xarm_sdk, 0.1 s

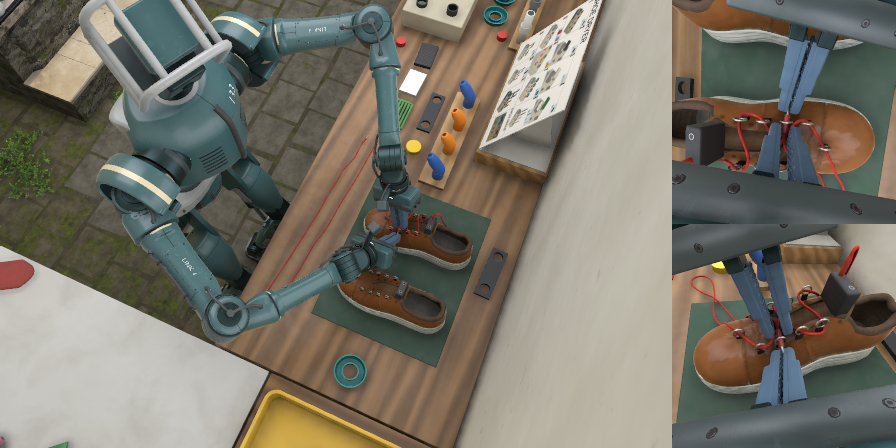R 539 43 78, 30 79 -54, 94 -12 33, 2. L 539 83 93, 30 -25 -92, -93 13 -34, 9. Base. Camera 676 -530 1392, -20 38 -90, 90 43 -2
right.set_servo_cartesian([538.8, 42.8, 77.6, 148.6, -50.4, 107.7])
right.set_gripper_position(15)
left.set_servo_cartesian([538.5, 83.0, 92.7, -159.5, -11.3, -101.8])
left.set_gripper_position(72)
base.move(0.0, 0.0, 0.0)

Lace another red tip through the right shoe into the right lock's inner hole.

right.set_servo_cartesian([537.3, 30.6, 76.3, 150.6, -47.2, 104.9])
right.set_gripper_position(0)
left.set_servo_cartesian([538.4, 82.8, 92.5, -159.5, -11.3, -101.8])
left.set_gripper_position(74)
base.move(-0.3, 0.1, 0.0)
